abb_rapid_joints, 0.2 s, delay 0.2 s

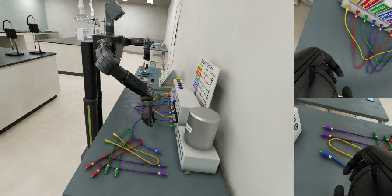R joints 81 73 -119 103 -140 70 -10, 449 -483 105, 45 1 -89, -28 -95 -16, 11, tips 14 23 90, 14 56 91, 5 36 63, -8 33 55, -18 32 50. L joints 111 97 -105 129 -57 74 -90, 330 240 366, -27 -91 -32, -43 -18 88, 10, tips 15 -23 91, 14 -56 92, 5 -36 62, -9 -34 55, -18 -33 50. Torso joints 873. Base. Camera 414 -1264 628, -2 91 -41, 99 6 9
T_ROB_R: MoveAbsJ [81.0,73.3,-119.4,102.8,-140.2,69.7,-10.2], vmax, fine, tool0;
T_ROB_R: g_MoveTo 11.1;
T_ROB_R: Set_thumb [14.3,22.6,90.3];
T_ROB_R: Set_index [14.3,56.3,91.4];
T_ROB_R: Set_middle [5.1,36.5,62.5];
T_ROB_R: Set_ring [-8.4,33.3,55.3];
T_ROB_R: Set_little [-17.9,32.4,49.8];
T_ROB_L: MoveAbsJ [111.0,97.0,-104.7,129.3,-57.2,73.7,-89.8], vmax, fine, tool0;
T_ROB_L: g_MoveTo 10.1;
T_ROB_L: Set_thumb [14.7,-23.3,90.6];
T_ROB_L: Set_index [14.3,-55.8,91.9];
T_ROB_L: Set_middle [5.1,-36.3,62.3];
T_ROB_L: Set_ring [-8.7,-34.1,55.3];
T_ROB_L: Set_little [-18.1,-32.8,49.8];
Set_torso [872.6];
Set_base [0.0,0.0,0.0];

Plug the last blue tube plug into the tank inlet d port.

T_ROB_R: MoveAbsJ [75.4,67.9,-124.9,85.0,-143.3,63.0,-6.3], vmax, fine, tool0;
T_ROB_R: g_MoveTo 11.2;
T_ROB_R: Set_thumb [14.4,22.1,90.5];
T_ROB_R: Set_index [13.8,56.3,91.3];
T_ROB_R: Set_middle [5.0,36.6,62.7];
T_ROB_R: Set_ring [-8.4,33.4,54.8];
T_ROB_R: Set_little [-17.3,32.7,49.5];
T_ROB_L: g_MoveTo 10.5;
T_ROB_L: Set_thumb [14.8,-22.7,90.5];
T_ROB_L: Set_index [13.7,-55.8,91.6];
T_ROB_L: Set_middle [5.1,-36.2,62.2];
T_ROB_L: Set_ring [-8.8,-34.2,55.3];
T_ROB_L: Set_little [-17.3,-32.8,49.1];
Set_base [0.1,0.0,0.0];
